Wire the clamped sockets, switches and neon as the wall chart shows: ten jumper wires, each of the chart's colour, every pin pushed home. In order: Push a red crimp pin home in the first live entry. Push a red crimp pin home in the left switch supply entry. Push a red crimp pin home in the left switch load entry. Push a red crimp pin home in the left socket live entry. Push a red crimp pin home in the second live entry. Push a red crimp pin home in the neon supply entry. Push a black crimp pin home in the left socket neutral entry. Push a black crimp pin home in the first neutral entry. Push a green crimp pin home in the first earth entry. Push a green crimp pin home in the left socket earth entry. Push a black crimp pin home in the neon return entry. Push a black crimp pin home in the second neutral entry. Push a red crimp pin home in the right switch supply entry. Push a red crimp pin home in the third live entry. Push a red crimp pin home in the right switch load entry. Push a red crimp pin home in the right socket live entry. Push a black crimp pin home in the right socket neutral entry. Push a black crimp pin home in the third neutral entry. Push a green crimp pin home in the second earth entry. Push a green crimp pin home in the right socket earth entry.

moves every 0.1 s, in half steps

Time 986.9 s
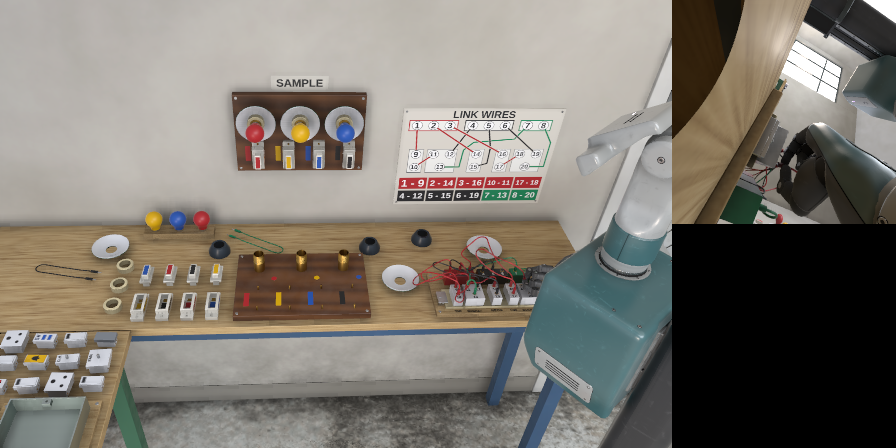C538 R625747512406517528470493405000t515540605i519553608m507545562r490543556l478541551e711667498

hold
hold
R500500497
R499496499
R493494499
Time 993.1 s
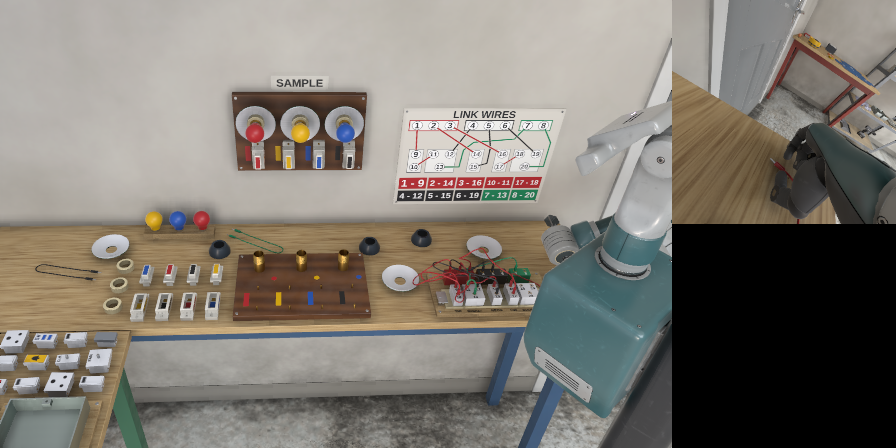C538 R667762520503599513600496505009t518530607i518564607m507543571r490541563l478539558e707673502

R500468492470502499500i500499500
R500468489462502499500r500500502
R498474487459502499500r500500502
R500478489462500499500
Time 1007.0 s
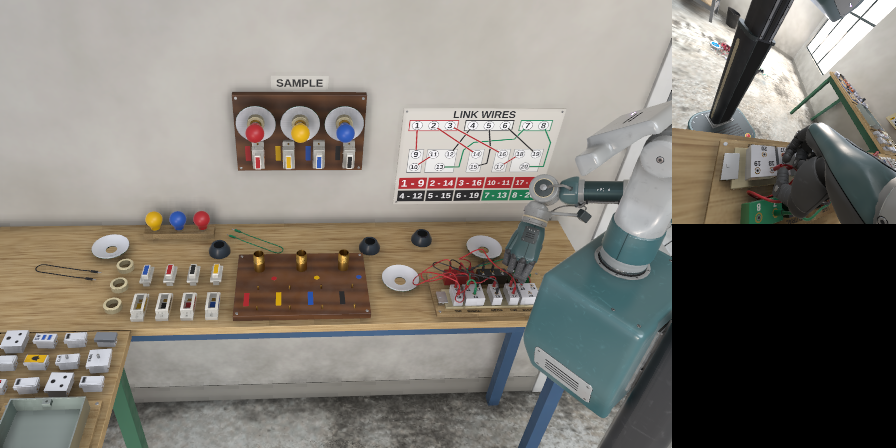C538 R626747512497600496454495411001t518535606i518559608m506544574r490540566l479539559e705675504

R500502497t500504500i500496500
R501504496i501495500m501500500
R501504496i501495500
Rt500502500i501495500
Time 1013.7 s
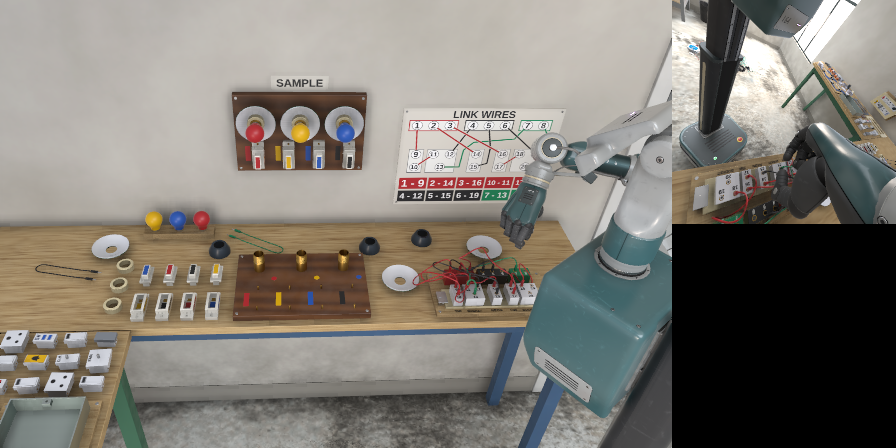C538 R617716508505600496441500420005t518532606i518561608m507544574r490540566l479539559e703672506

hold
hold
hold
B504504506
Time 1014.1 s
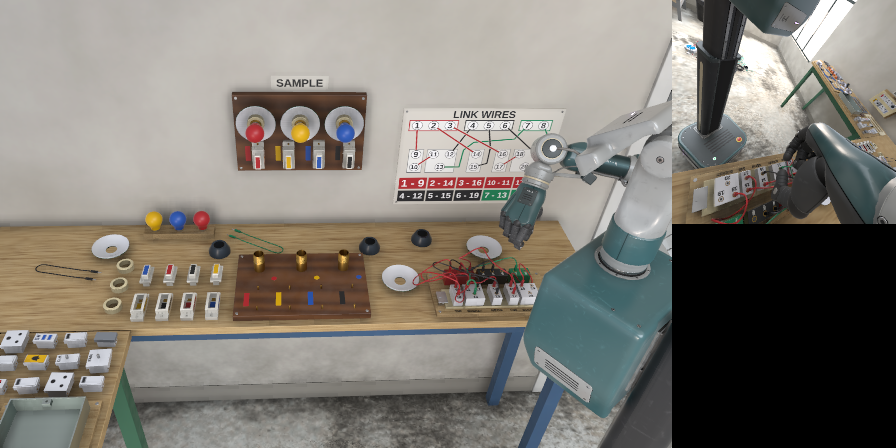C538 R617716508505600496440500420005t518532606i518561608m507544574r490540566l479539559e703672506

B512511518
B521520532
B530528544
B536535553
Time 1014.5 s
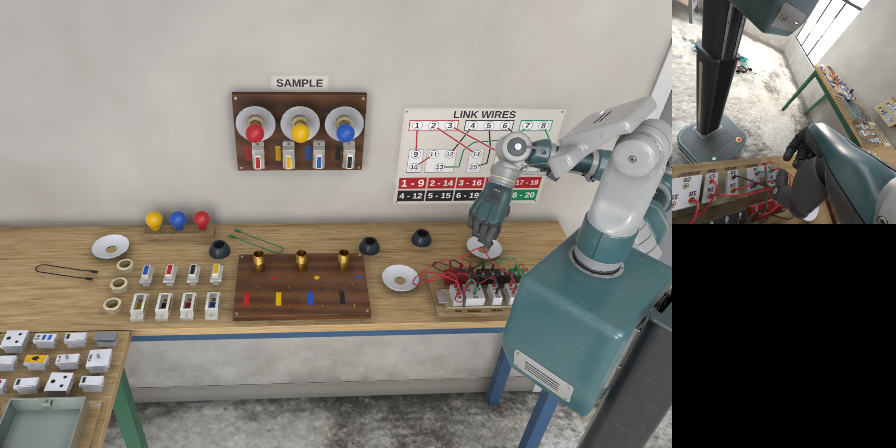C538 R594715508505600496448500414005t518532606i518561608m507544574r490540566l479539559e684673513

B541540561
B544544568
B547547572
B547548573
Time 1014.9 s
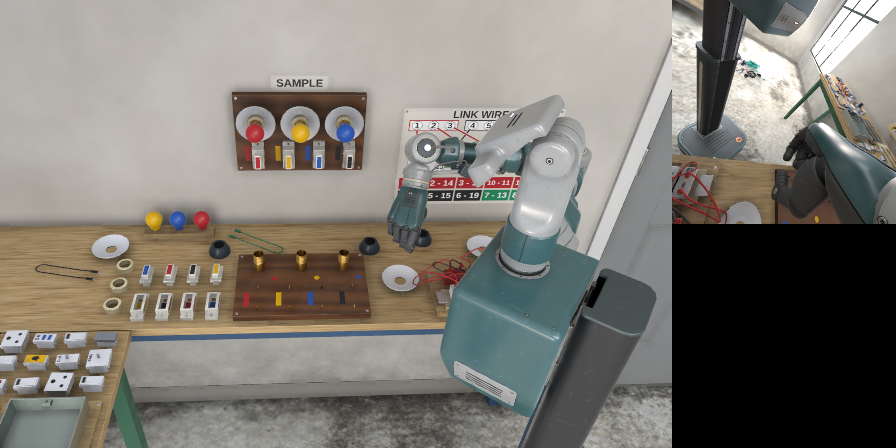C538 R547716503506600497467500406005t518532606i518561608m507544574r490540566l479539559e636673525

B547548572
B544546569
B541542564
B536536556
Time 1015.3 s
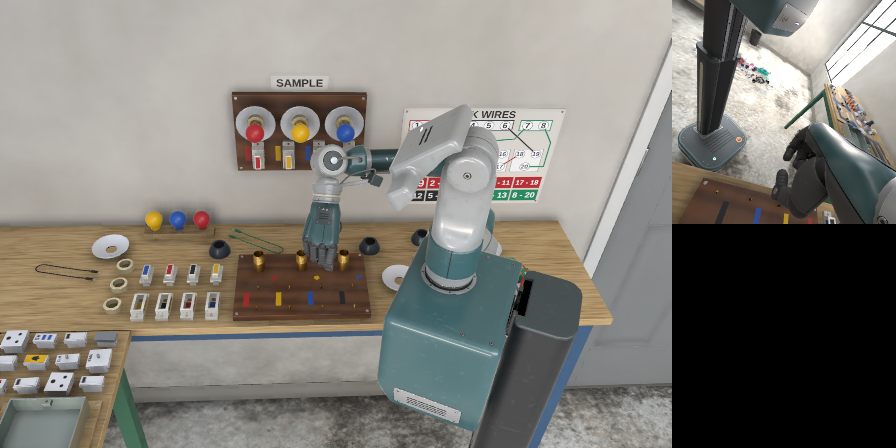C538 R503716487507600499486500401005t518532606i518561608m507544574r490540566l479539559e585672527

B530529546
B523522535
B515514523
B507506510
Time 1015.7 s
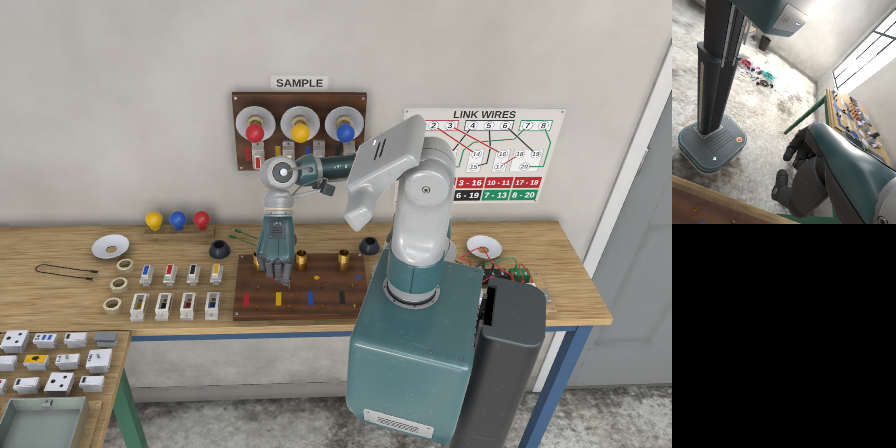C538 R484716477507600499495500400005t518532606i518561608m507544574r490540566l479539559e558671524

B504500505
B509497509
B519496520
B529495530
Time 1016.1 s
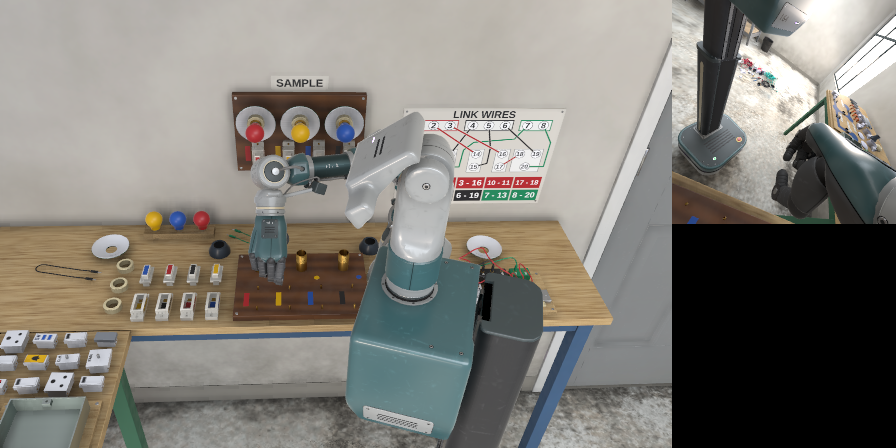C538 R478715477506600500499500400005t518532606i518561608m507544574r490540566l479539559e550672526

B537495538
B543494544
B547494550
B551493554
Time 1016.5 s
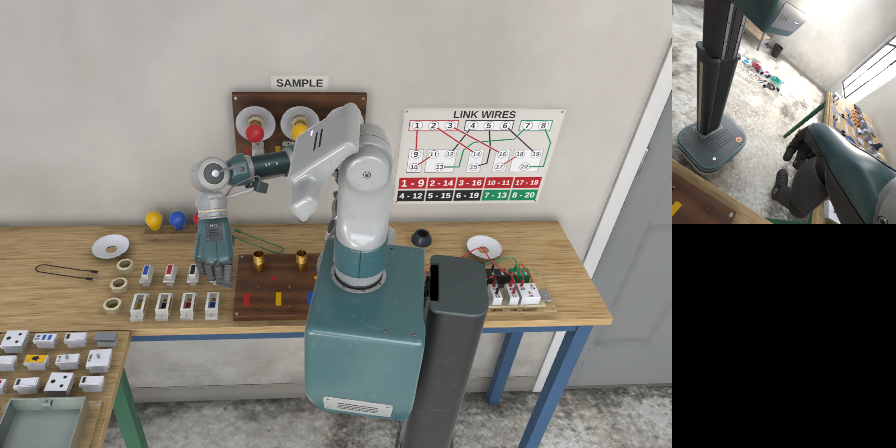C538 R449716475506600500512500401005t518532606i518561608m507544574r490540566l479539559e517672532

B554493557
B556493559
B557493560
B556493559
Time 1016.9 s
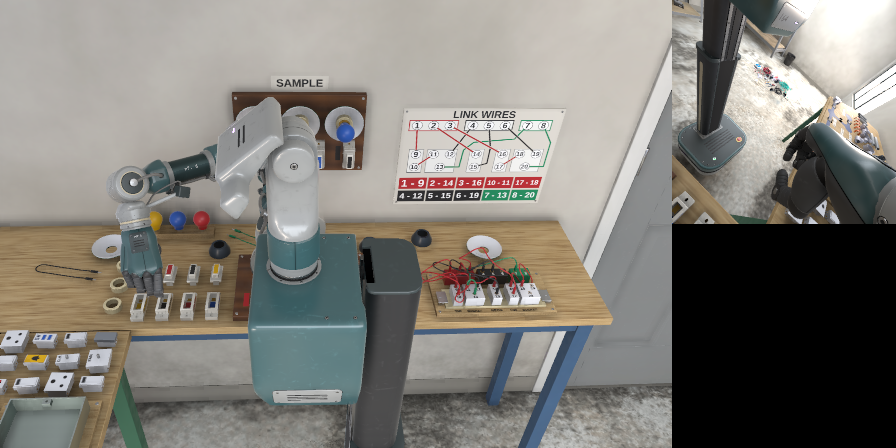C538 R415716466506600501530500404005t518532606i518561608m507544574r490540566l479539559e473672534

B554493557
B551493554
B546494549
B540494543
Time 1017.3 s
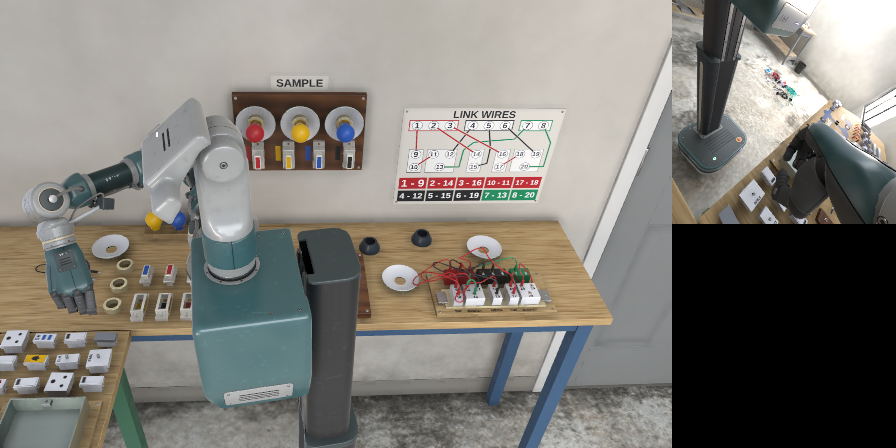C538 R386716453506600502544500410005t518532606i518561608m507544574r490540566l479539559e431672530

B534495536
B527496528
B518497520
B510498511
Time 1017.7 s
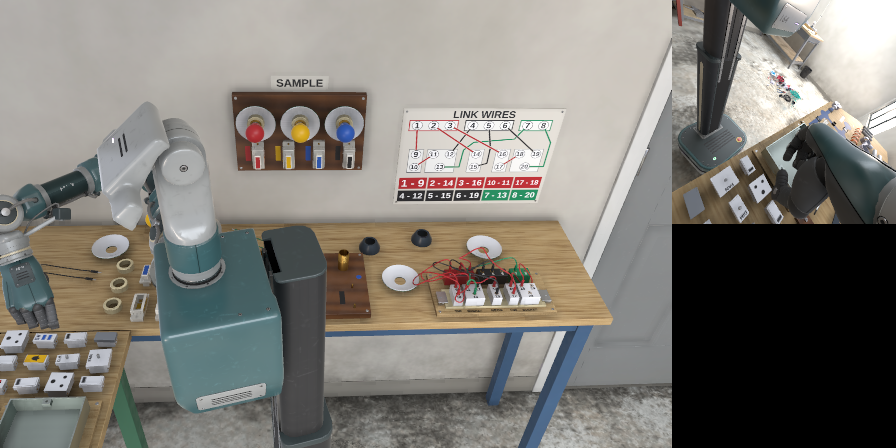C538 R373716445506600503551500414005t518532606i518561608m507544574r490540566l479539559e409672524

hold
hold
hold
hold
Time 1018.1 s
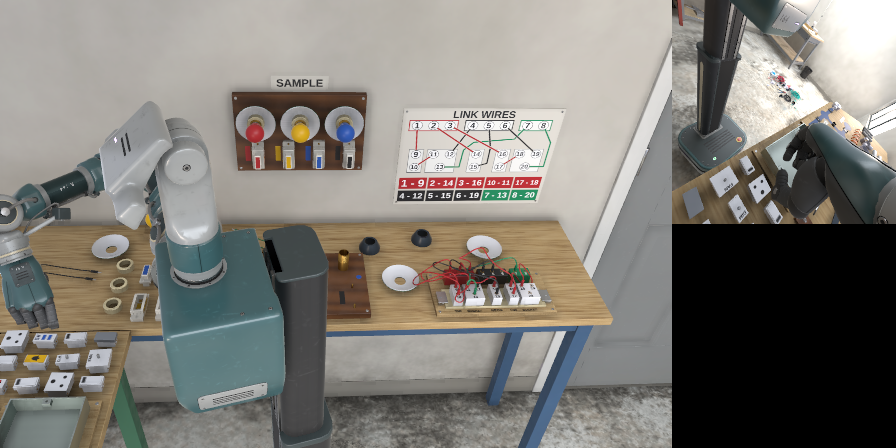C538 R373715446506600503551500414005t518532606i518561608m507544574r490540566l479539559e408672524

hold
hold
hold
hold
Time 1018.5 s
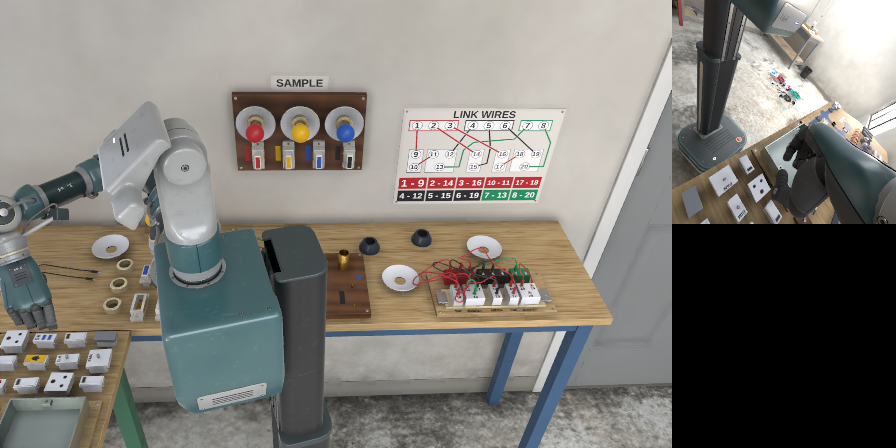C538 R373716445506600503551500414005t518532606i518561608m507544574r490540566l479539559e407672524

R503476503t500499500i500501500
R499452510499504501500
R495434531496508504500i500501500
R488430555494514506500t500499500
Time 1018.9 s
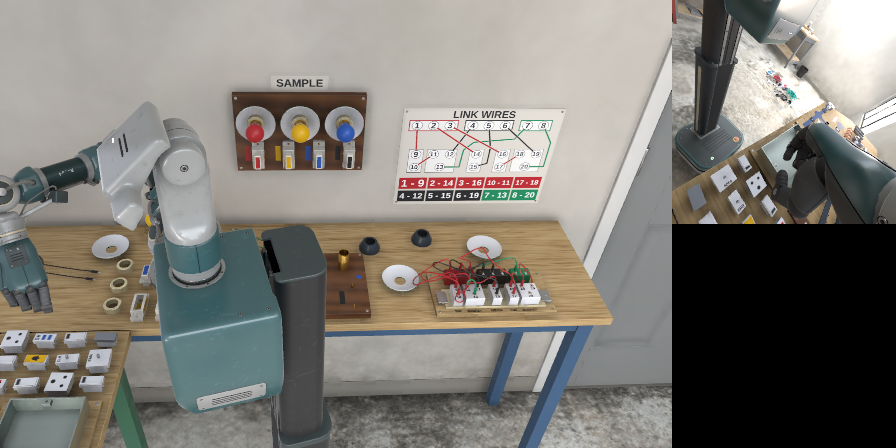C538 R371705450504600501548499412006t518532606i518562608m507544574r490540566l479539559e410668525

R481438585493522510500
R474452606492528511500
R470468619490530513500
R468482620490530516500e582432502
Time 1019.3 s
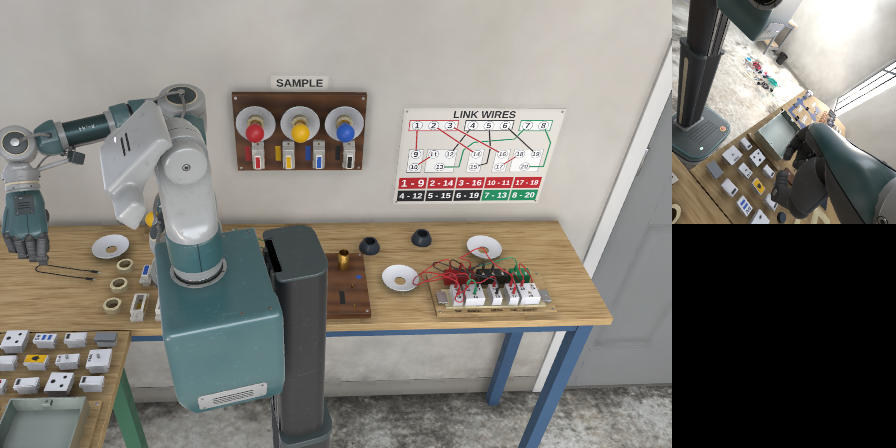C538 R365697473495600494529496404007t518531606i518563608m507544574r490540566l479539559e429648529

R467494622492530517500e568458500
R470508622493532516500e552474498
R471532615496530516500e534490500
R474556603496528516500
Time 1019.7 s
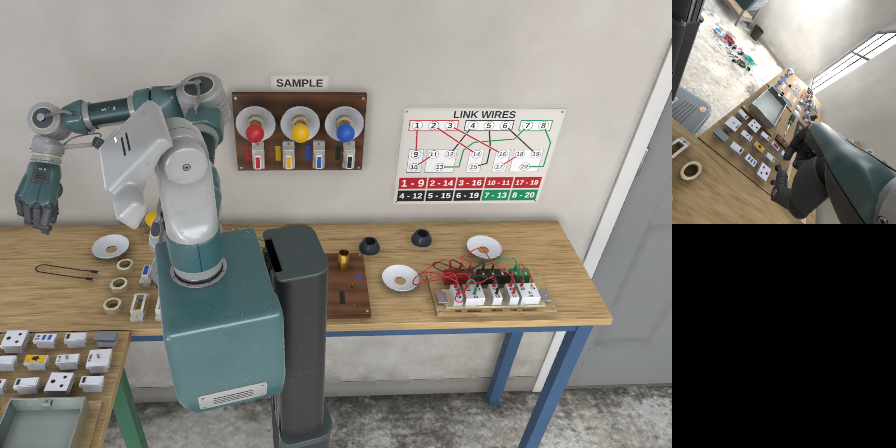C538 R357701498481598491508492401007t518531606i518563608m507544574r490540566l479539559e440641529

R478580588496524513500
R481598574499520510500
R483610557500514508500
R486614548501512507500
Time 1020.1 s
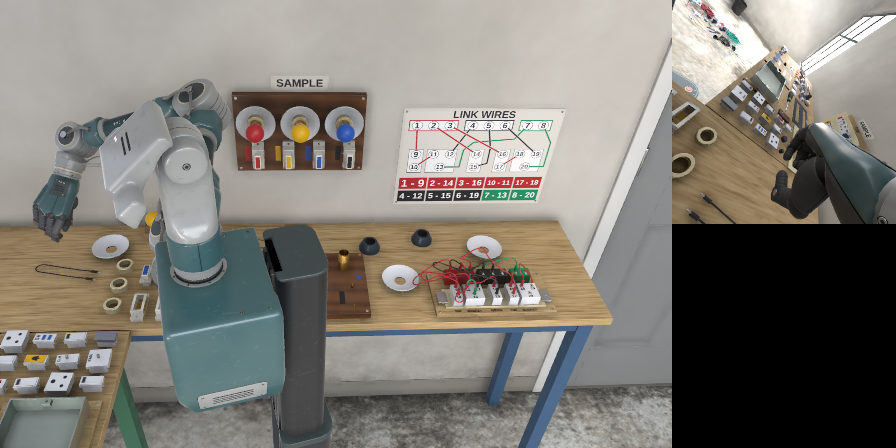C538 R353722513474596492495490401007t518531606i518563608m507544574r490540566l479539559e439645530

R489618543501512507500
R490616538500512506500
R493604533500510506500
R496588524501506504500
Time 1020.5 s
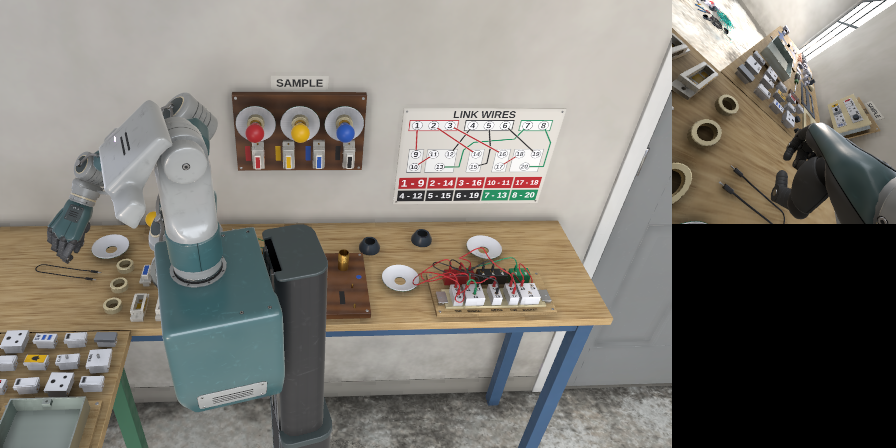C538 R350745522469595494488489401007t518531606i518563608m507544574r490540566l479539559e430653531

R497564514501504504500
R499542507
R501520501
hold
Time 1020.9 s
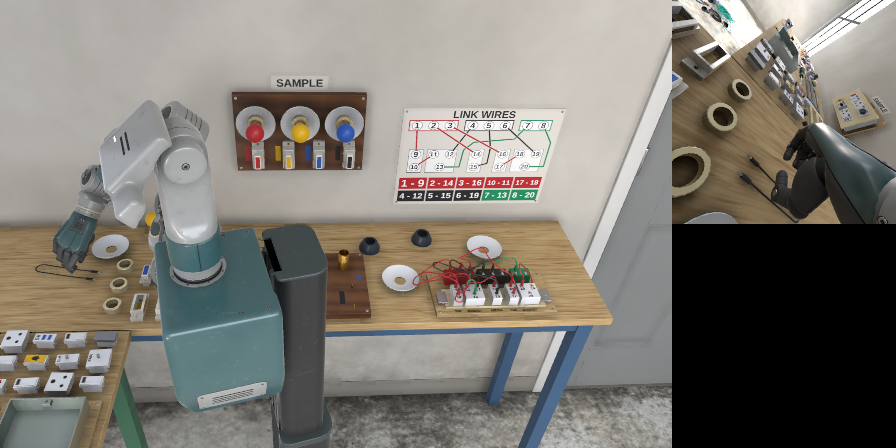C538 R350754523468595494487490401007t518531606i518563608m507544574r490540566l479539559e425658530

hold
hold
R501498499
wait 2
R506504497500500489500t500502500i500499500
R507510496501500476500t500504499i500496499r500500499
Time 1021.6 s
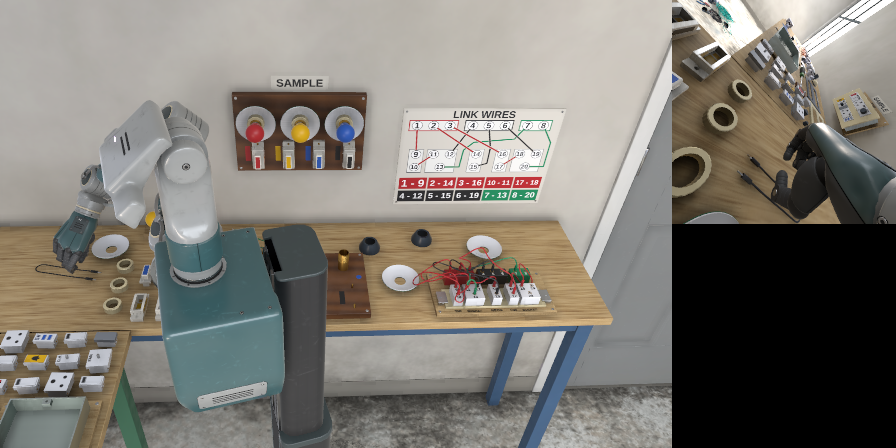C538 R350754523471595494486490401007t518531606i518562608m507544574r490540566l479539559e425658530

R507518496503498466500t500502500i500499500r500499500
R508522494503496460500t500504498i501496498m500500499r500500499
R511528494501496456500t500499500i500501500m499500500r500500501
R513532496501498456500t500499501m500500501
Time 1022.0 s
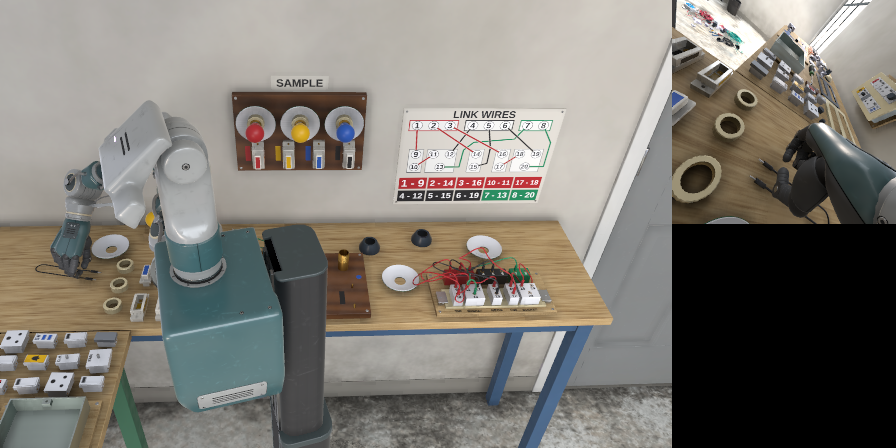C538 R353759523498600495486495401001t518535605i519559607m506543573r490540566l479539559e417665528

R508532497501500467500m500500501
R506526497501500479500
R506518497501500487500
R506510497
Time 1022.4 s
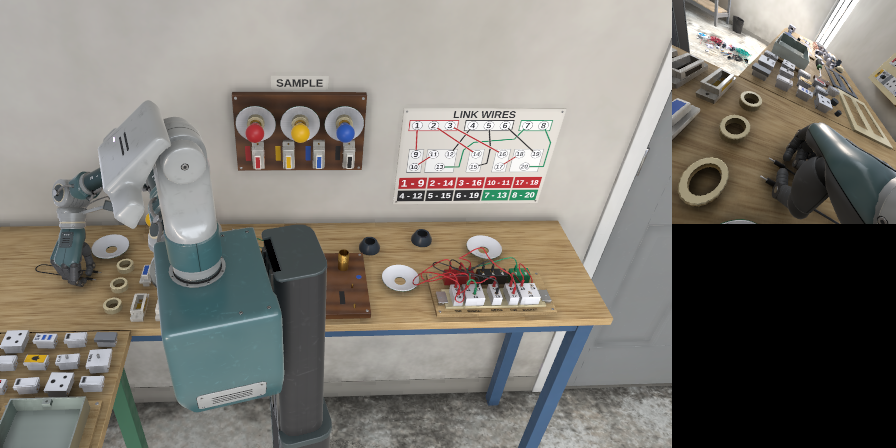C538 R354764522516599496486498401004t518534606i518561607m506543574r490540566l479539559e410672525

R506508497
Rt500498501
hold
Rt500497502
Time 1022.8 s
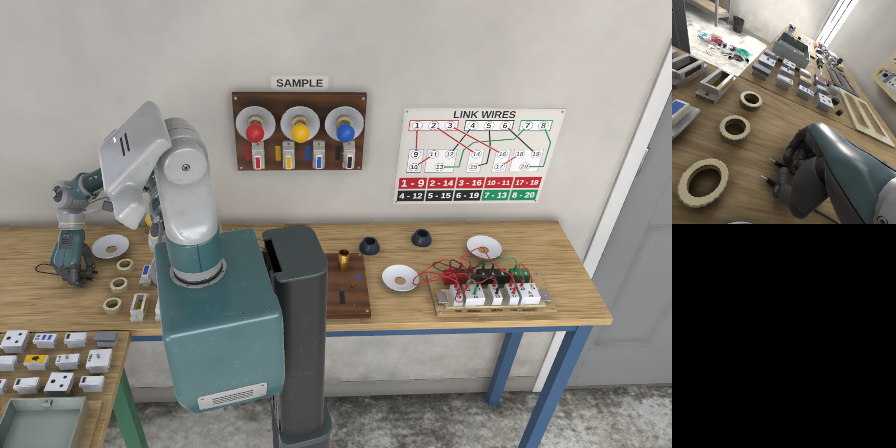C538 R355765522517598496486499401002t517535605i518561607m506543574r490540566l479539559e409673524

Rt500496502
Rt500496503
Rt500496503
Rt500496504
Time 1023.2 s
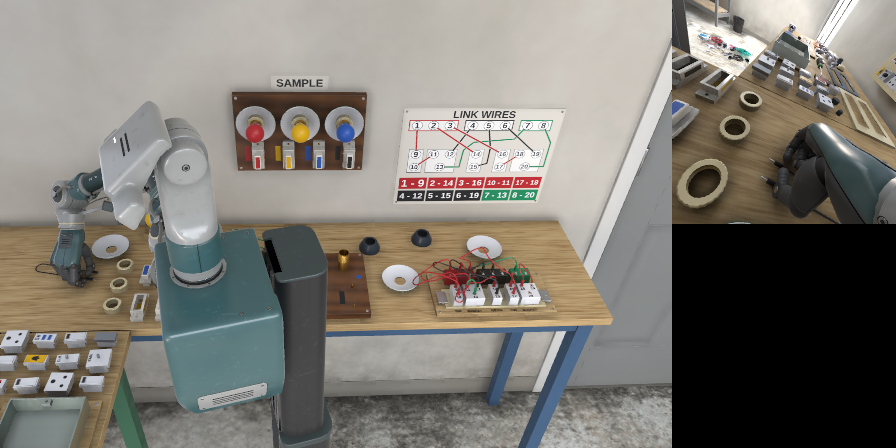C538 R354765522517598497486499401003t518534605i518561607m506543574r490540566l479539559e409673524

R506502500t500495504
R506498500
R504498496t500495503
R503500489
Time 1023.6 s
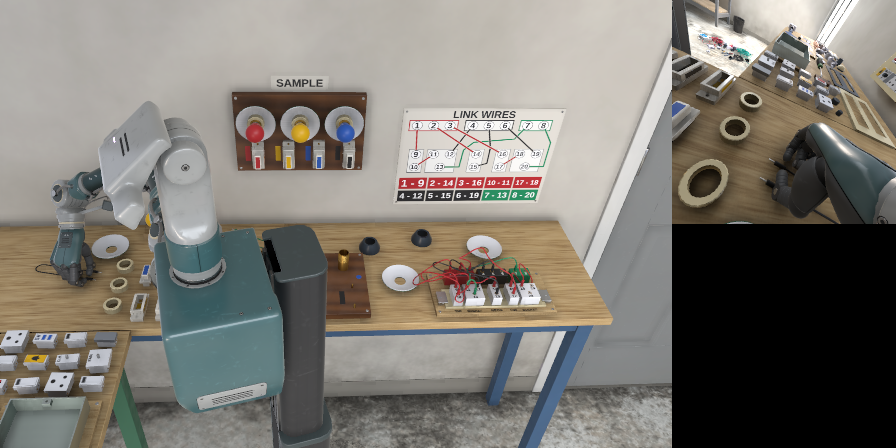C538 R355764522517598497486499401005t517532607i518561607m506543574r490540566l479539559e410672525

R501502482
R501502482
R501500482t500500499
R500500483t500501499
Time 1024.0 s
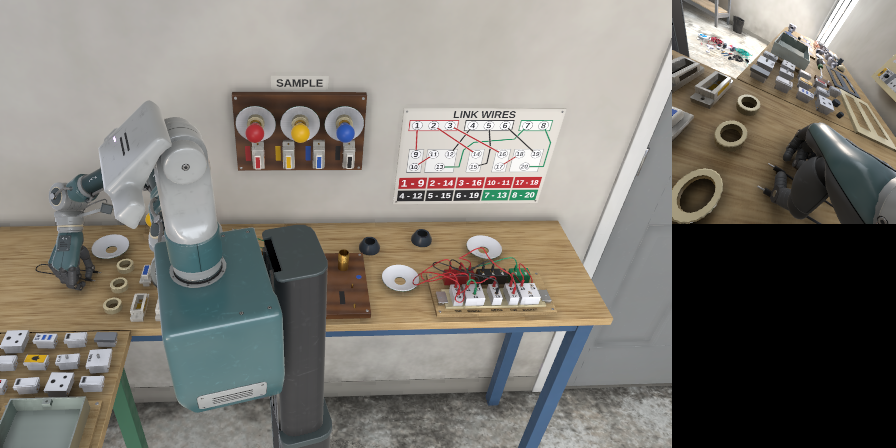C538 R355764519517598497486499401008t518529608i518561607m506543574r490540566l479539559e410672525

R500498492489500503500t500502499
R503498500482500504500
R504504504486500503500t500502499
R504510501
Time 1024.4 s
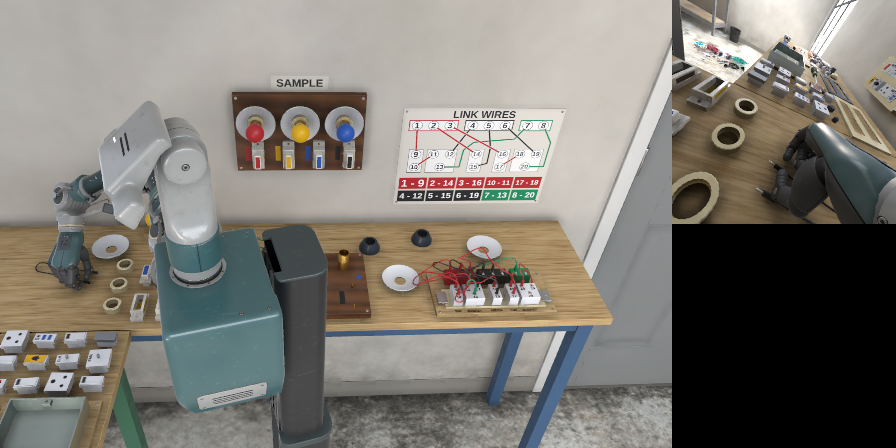C538 R354764518516598489486491401005t518532607i518561607m506543574r490540566l479539559e409673524

hold
R504508501
hold
Rt499497502
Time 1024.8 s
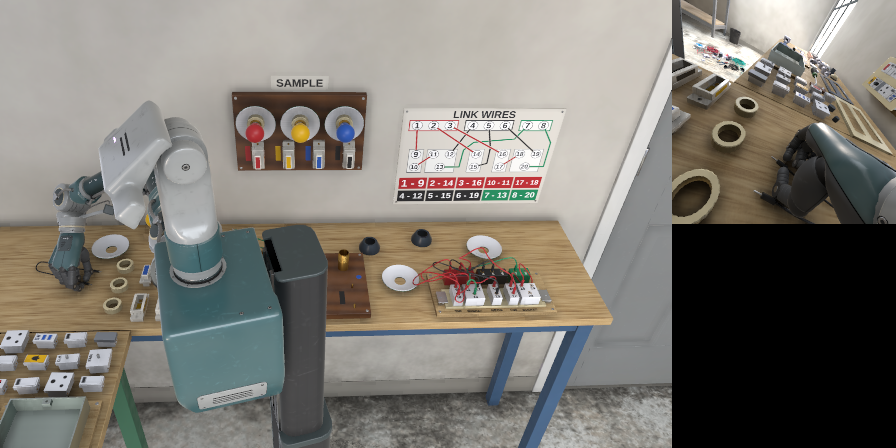C538 R354765518516598488486490402002t518535605i518561607m506543574r490540566l479539559e408674524

hold
Rt499496503
hold
Rt499495503
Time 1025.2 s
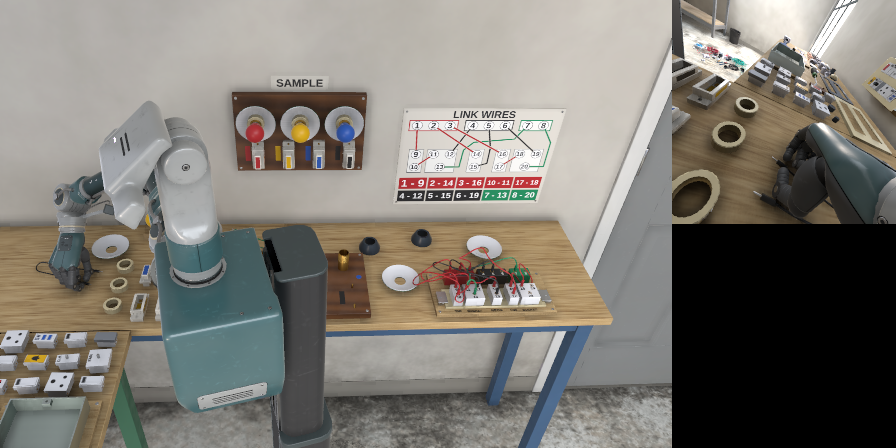C538 R354765518516598488486490402003t518535605i518561607m506543574r490540566l479539559e408674524

Rt499502502i500495500
R503500500t500502501
Rt500502501
R503500497t500501501i501495500
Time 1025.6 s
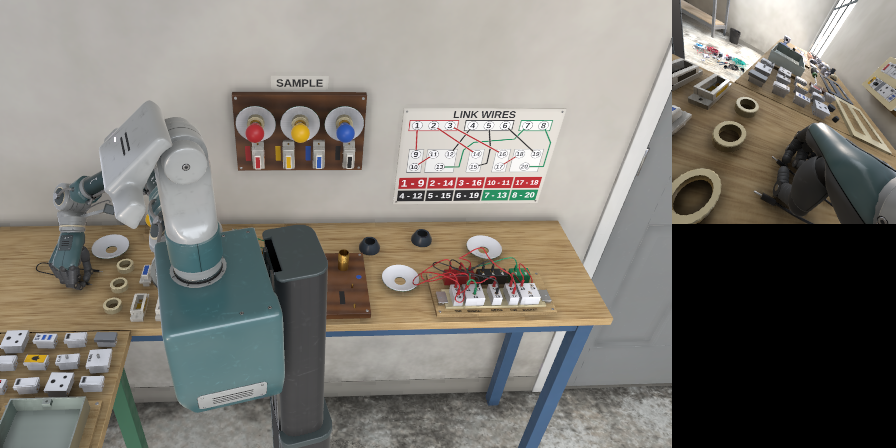C538 R354765518516598488486490402000t518537605i518557608m506543574r490540566l479539559e408674524

Rt500501501
Rt500502501i500498500
Rt500502499i500497498m500500499r500500499
R503500497m500500498r500500498l500500499
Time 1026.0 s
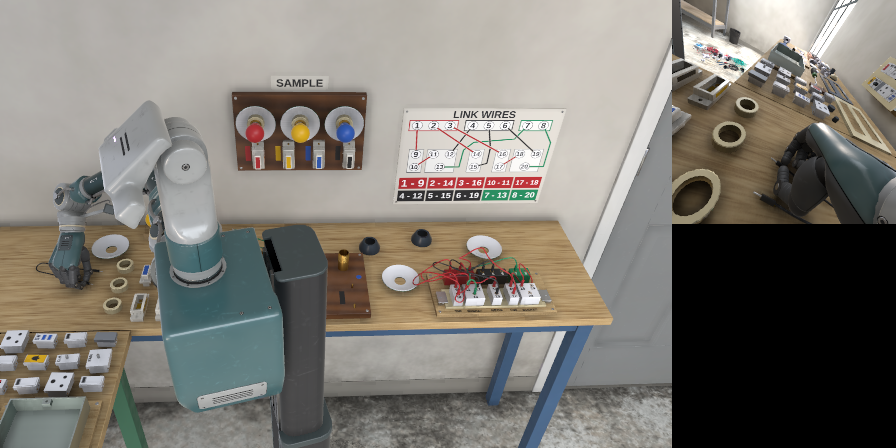C538 R354765518516598488486490402000t518537606i519555608m506543574r490540566l479539559e409674524

R503498497t500503498i501495498
R503494497i501496499m500500498r500500498l500501498
R503484497i501496498
R503474497t501505498
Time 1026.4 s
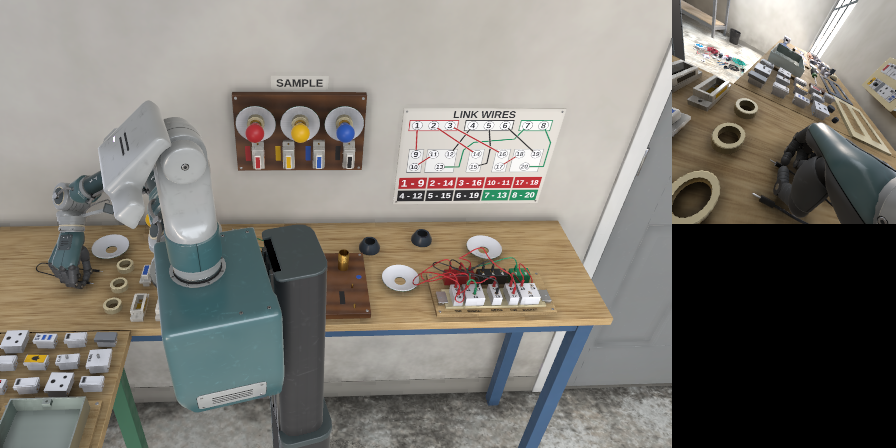C538 R354764518516598488486490402000t518537606i519554608m507544572r490540564l478540557e409673524

R501470499t501506497i501495497m500500499r500501499l501500499
R501470499t501507497i501494497m500500498r500501498l501500498
R504478499t501507496i501493496m500500497r500501497
Rt501508496m500500497l500501498
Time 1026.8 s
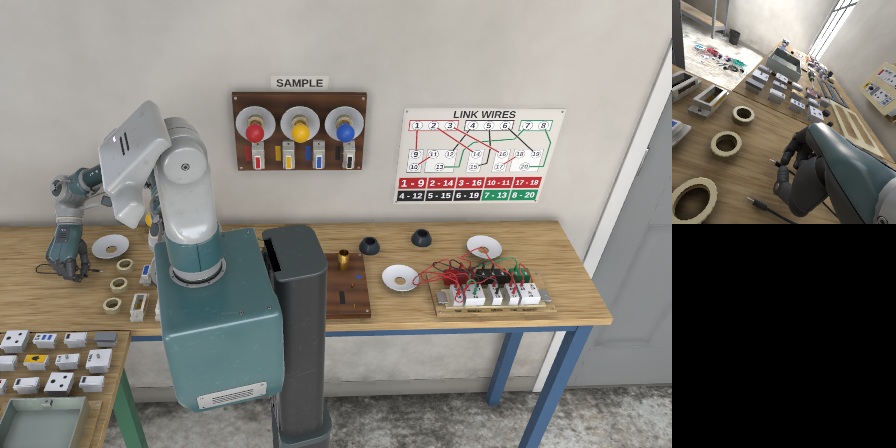C538 R354758518516598488486490402000t518537606i519554608m507544570r490541562l479540556e411670526

Rt501509495i501492495r500501498
R501498499
Rt501510495i502491495m500501498r500500498l500500499
hold
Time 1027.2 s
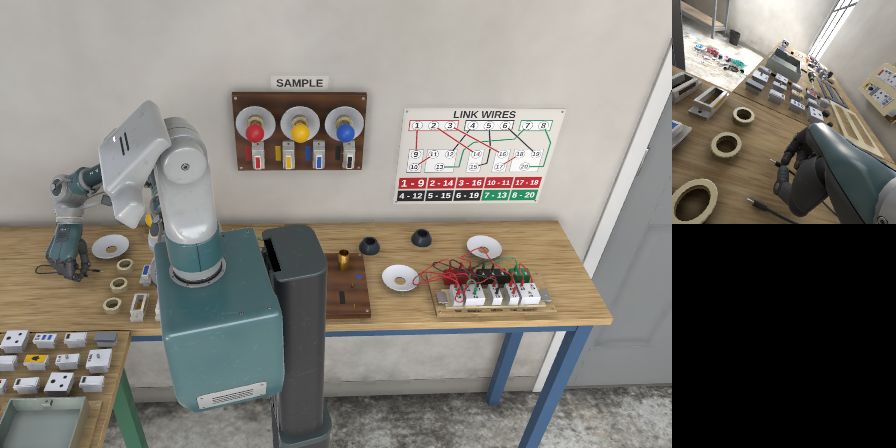C538 R354758518516598488486490402000t518538606i520554608m507544567r490542560l479541554e411670526

Rt501511494i501490494m500501498r499500498l500500498
hold
Rt502512493i499489493m500500498r500501498l500501499
hold
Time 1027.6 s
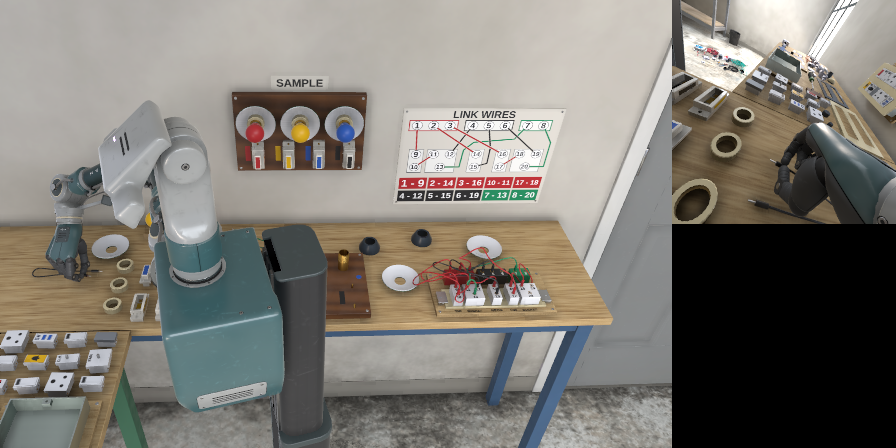C538 R354758518516598488486490402000t517538606i519553608m507545565r490542557l478541552e411670526

hold
Rt503513492i503488492m500500499l500500499
R503494497500498500500
R506474494497496503500
R508450489494494506500
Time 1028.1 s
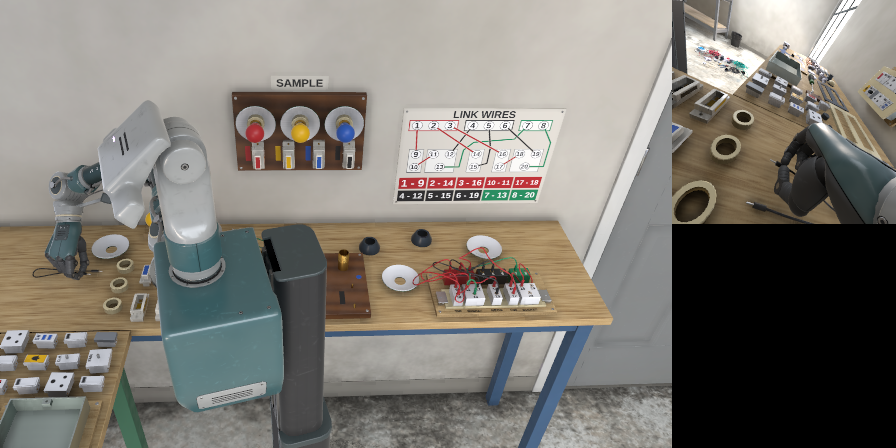C538 R354755518515598487488488401000t517538606i519553608m507545563r490542557l478541551e412669526

R513424484492490509500
R513406482492486511500
R511390483492484511500
R508382483493484513500m500500499r499501499e541472512
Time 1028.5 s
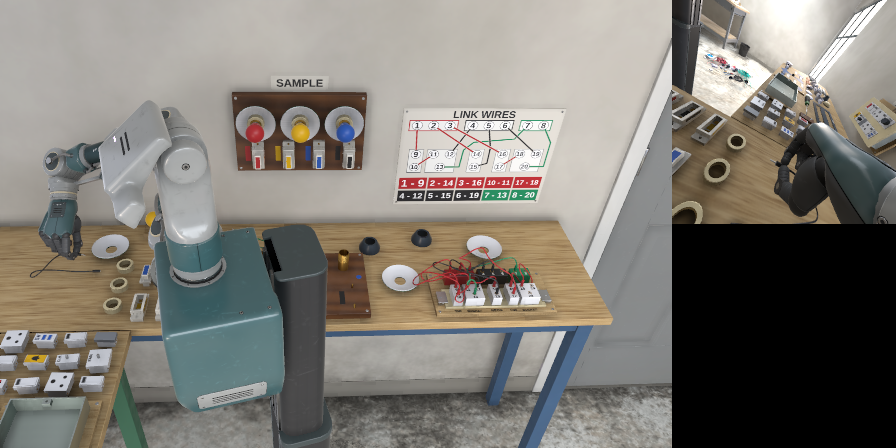C538 R356737515509598483498483402000t517538606i519553608m507545563r490542557l478541551e420661529

R504378487497484514500t503516490i503485489e537480508
R500378492502484516500t503518488i504483487e531486505
R496378496509484517500e521490504
R494378494514482520500t504519487i504482486m500500501
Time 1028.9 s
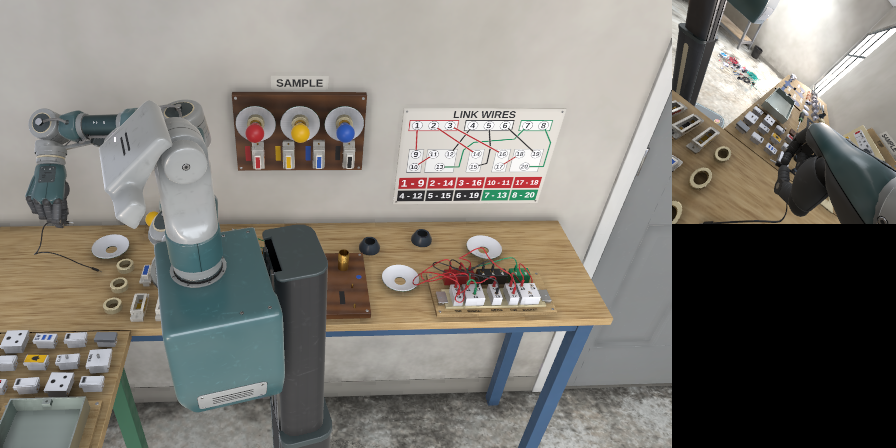C538 R355712513500599485511485402000t517538606i519553608m507545562r489543556l478541551e428657531

R507380484514478523500t504520486
R525386472511474523500t504518488i504483488
R544392459507470521500t504520485i505481485
R555404450504468518500t504521485
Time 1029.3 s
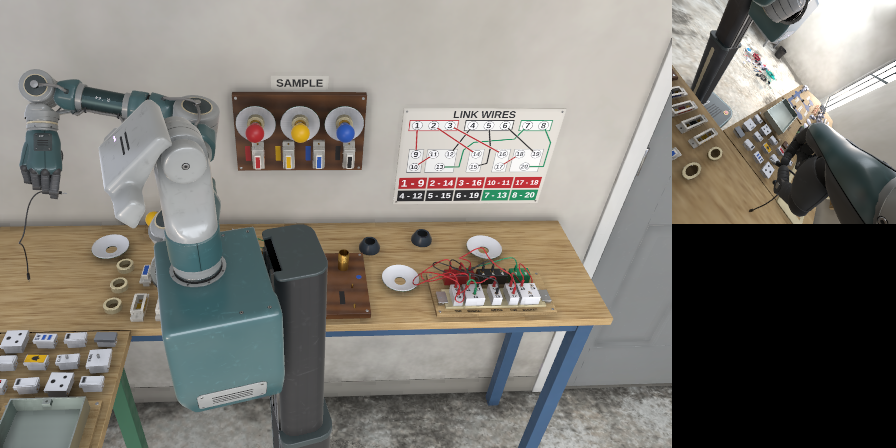C538 R360685507484598492534498406000t518538606i519553608m507545563r489543556l478541551e434655531

R556422452500472514500t504522484i505480484
R551440457497476511500r500500501e521502501
R538458467497482509500t503523483i505478482e513506501
R525474474499488504500t503524482
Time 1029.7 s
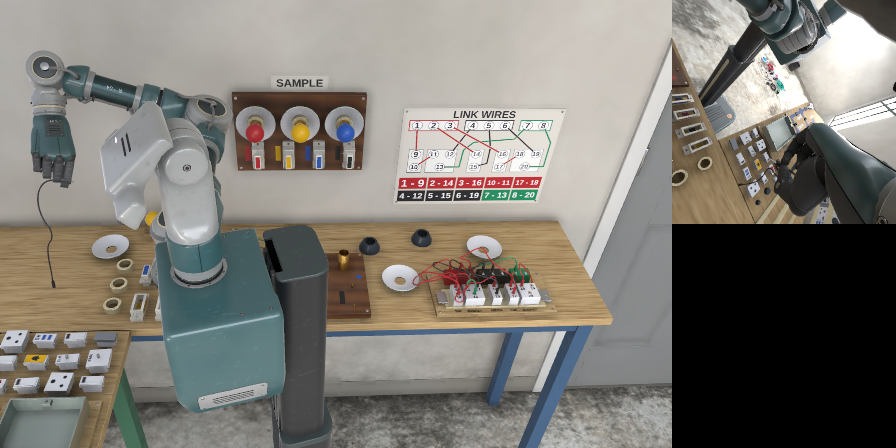C538 R369673499477597488548501412000t517538606i519553608m507545563r490543557l478541551e439655532

R513488487499494501500t504524483
R506496494t503520486i504481485m500501499r500500499
Rt502516490i503484489m500501498r500501498l500501499
Rt502514492i503486491
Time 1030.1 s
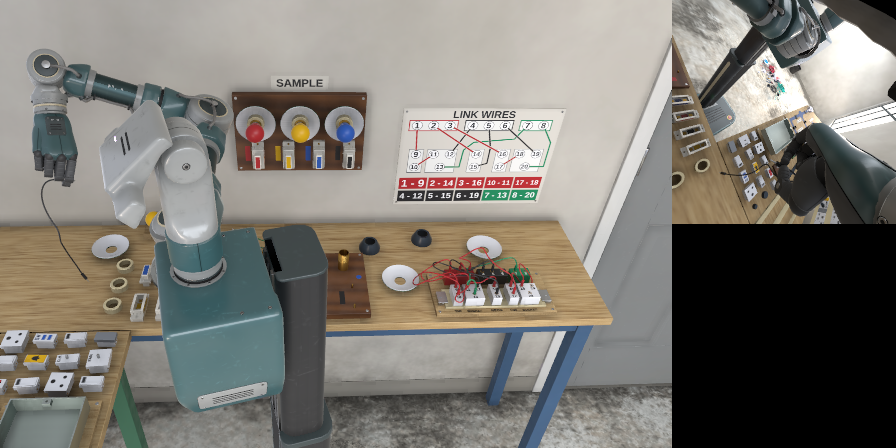C538 R370672498477597487550501413000t517539606i519553609m507546562r490543556l478542551e440654532

Rr500500499
Rm500500501l501500500
R501500496
hold
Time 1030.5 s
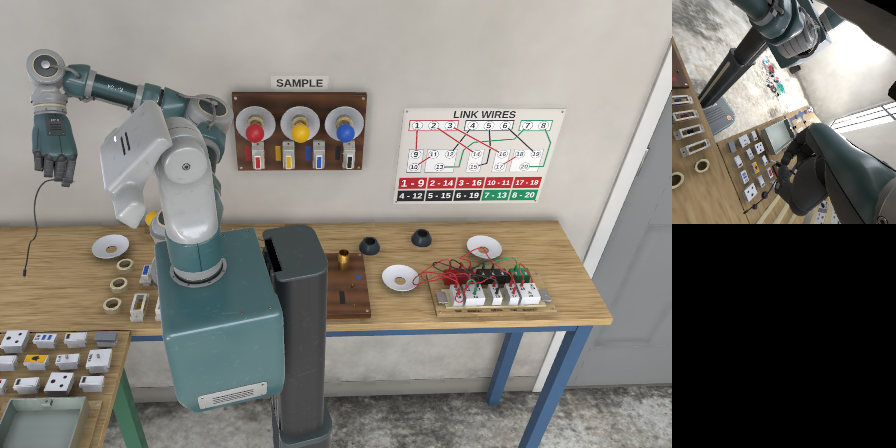C538 R370672498477597487550500413000t517539607i519553609m507546562r490543555l478542550e440654532

hold
hold
hold
hold
